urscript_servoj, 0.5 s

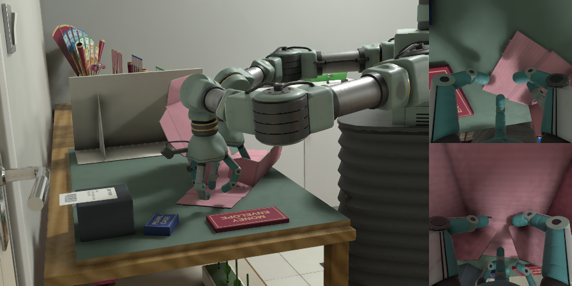R joints 88 -5 -95 74 -122 92 83, 513 144 35, 10 13 -99, -86 51 -2, 75, tips 0 -30 132, 26 15 133, -66 38 147. L joints 80 53 -80 101 -125 106 -18, 495 282 42, -1 -12 -99, 86 -51 6, 46, tips 0 31 133, 25 -15 132, -28 -16 134. Torso joints 242. Base. Camera 90 1405 439, 32 -92 -23, -95 -32 -4
servoj([1.5398, -0.0908, -1.6519, 1.2850, -2.1377, 1.5996, 1.4493]) # right
rq_move(121) # right
set_thumb([0.000, -0.030, 0.132]) # right
set_index([0.026, 0.015, 0.133]) # right
set_middle([-0.066, 0.038, 0.147]) # right
servoj([1.3918, 0.9280, -1.3985, 1.7585, -2.1766, 1.8568, -0.3128]) # left
rq_move(173) # left
set_thumb([0.000, 0.031, 0.133]) # left
set_index([0.025, -0.015, 0.132]) # left
set_middle([-0.028, -0.016, 0.134]) # left
set_torso([0.242])
set_base([0.000, 0.000, 0.0000])

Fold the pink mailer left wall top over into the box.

servoj([1.5046, -0.1013, -1.6657, 1.2639, -2.1543, 1.5723, 1.4545]) # right
set_thumb([0.000, -0.030, 0.133]) # right
set_middle([-0.066, 0.038, 0.146]) # right
servoj([1.3350, 0.9130, -1.4003, 1.7486, -2.1951, 1.8022, -0.2855]) # left
rq_move(177) # left
set_thumb([0.000, 0.030, 0.133]) # left
set_index([0.026, -0.015, 0.133]) # left
set_middle([-0.027, -0.015, 0.133]) # left
set_base([0.000, 0.000, -0.0003])
